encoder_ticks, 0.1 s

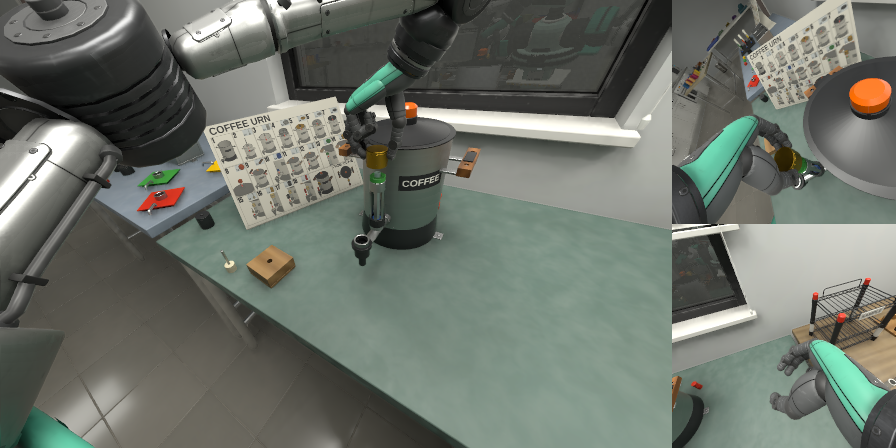R joints 75 82 -18 124 -103 93 -80, 500 -320 1090, 44 47 -77, 64 -76 -11, 34, tips 15 22 124, 24 71 125, 6 72 125, -10 40 66, -21 39 60. L joints 132 14 -101 66 86 -115 120, 612 113 1007, -2 -5 -100, -23 -97 6, 31, tips 16 -22 124, 24 -67 126, 6 -69 125, -10 -43 56, -22 -42 51. Torso joints 136. Base. Head 20 24. Camera 208 31 1181, 71 31 -63, 33 -94 -9
2901,2985,1848,3462,876,3101,1138,34,15,22,124,24,71,125,6,72,125,-10,40,66,-21,39,60,3546,2205,897,2801,3024,735,3411,31,16,-22,124,24,-67,126,6,-69,125,-10,-43,56,-22,-42,51,136,0,0,2048,2275,2325

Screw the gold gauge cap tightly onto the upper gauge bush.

2902,2984,1849,3462,876,3103,1138,34,15,22,124,24,71,125,6,72,125,-10,40,66,-21,39,60,3553,2223,885,2845,3035,761,3449,16,17,-33,122,23,-61,124,6,-63,123,-10,-43,56,-21,-41,51,136,0,0,2048,2274,2326
